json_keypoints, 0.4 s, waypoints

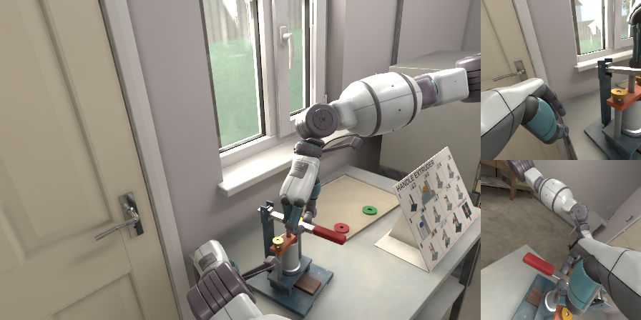R 680 -272 194, -2 2 -100, 34 94 2, 4, tips 24 41 133, 27 75 135, 9 56 78. L 834 -164 116, 0 -48 -88, -79 54 -30, 20, tips 22 -38 153, 30 -78 154, 6 -78 155. Base. Camera 575 329 663, 34 -84 -42, -94 -33 -9
{"right": {"points": [682.4, -275.0, 313.5, 676.2, -283.5, 193.3, 684.2, -260.9, 193.7], "thumb": [24.4, 41.0, 132.9], "index": [26.8, 74.7, 135.2], "middle": [8.7, 56.1, 78.4]}, "left": {"points": [833.5, -106.4, 221.3, 818.0, -153.4, 110.2, 849.2, -174.8, 121.9], "thumb": [21.5, -37.9, 153.3], "index": [29.7, -77.7, 154.2], "middle": [5.8, -78.1, 154.7]}, "base": [0.0, 0.0, 0.000]}

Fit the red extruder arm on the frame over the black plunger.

{"right": {"points": [682.4, -275.1, 313.6, 675.3, -285.6, 193.4, 684.8, -259.0, 193.9], "thumb": [24.0, 37.4, 133.4], "index": [26.2, 78.2, 135.5], "middle": [8.7, 56.1, 78.3]}, "left": {"points": [833.4, -106.5, 221.3, 817.8, -153.4, 110.2, 849.0, -174.8, 122.0], "thumb": [21.6, -37.7, 152.7], "index": [29.7, -78.4, 154.5], "middle": [5.0, -78.5, 154.3]}}
